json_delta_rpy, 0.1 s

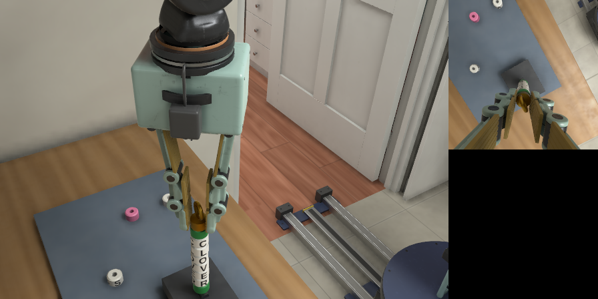R 888 -50 1061, 0 0 -100, -79 62 0, 24. Base. Camera 1093 364 1526, -40 -68 -61, -86 51 0

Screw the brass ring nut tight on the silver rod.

{"arm": {"position": {"x": -0.1, "y": 0.5, "z": 0.0}, "grip": 0.24}}
